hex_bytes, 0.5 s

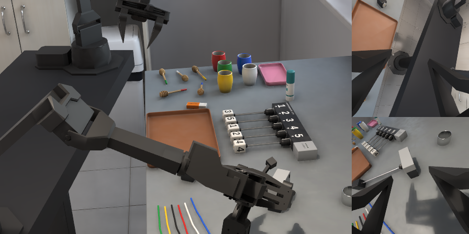R 155 691 994, 40 56 73, 84 10 -53, 66. L -140 531 1487, -23 74 -63, -94 -33 -4, 66. Camera 1569, -3 46 89, 100 6 0

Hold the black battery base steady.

7E583F83681C7EC7B7147800800800800800800000
